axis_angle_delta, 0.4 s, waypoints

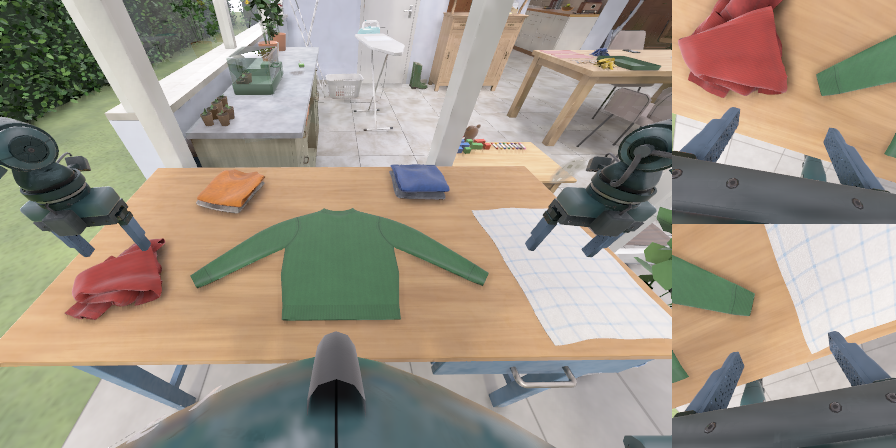R 420 -433 999, 0 0 -100, -15 -99 0, 92. L 418 424 1000, 0 0 -100, 15 -99 0, 92. Base. Head 0 45. Camera 111 0 1364, 71 0 -70, 0 -100 0

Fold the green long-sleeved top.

right position: 2.7 2.8 -3.8; rotation: 0.03 -0.03 -1.00 14.2; gripper: 7.4
left position: 2.8 -3.7 -3.8; rotation: 0.00 0.00 1.00 14.2; gripper: 7.4
head: 0.0 0.1
